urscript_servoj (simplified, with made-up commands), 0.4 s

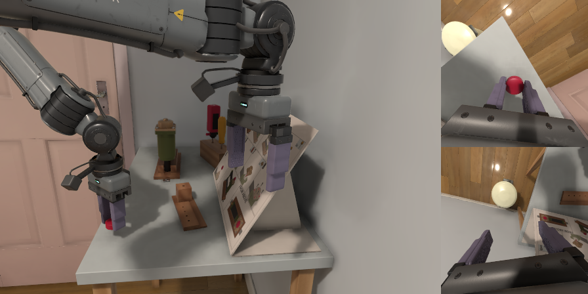R joints -31 2 -3 120 5 -89 -2, 253 -241 239, 0 0 -100, 0 100 0, 94. L joints -30 2 -43 78 29 -50 39, 70 41 45, 0 0 -100, -37 93 0, 35. Torso joints 731. Base. Camera -11 -576 414, 49 82 -31, 86 -51 2
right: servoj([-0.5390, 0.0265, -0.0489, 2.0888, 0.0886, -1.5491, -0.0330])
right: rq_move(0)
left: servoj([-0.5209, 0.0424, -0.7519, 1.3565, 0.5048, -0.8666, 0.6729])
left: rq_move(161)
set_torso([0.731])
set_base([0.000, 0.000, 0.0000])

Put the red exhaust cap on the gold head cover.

right: servoj([-0.5390, 0.0275, -0.0496, 2.0889, 0.0888, -1.5490, -0.0322])
left: servoj([-0.5734, 0.1650, -0.6502, 1.6666, 0.4659, -1.0608, 0.6003])
left: rq_move(184)
set_base([0.000, 0.000, -0.0001])
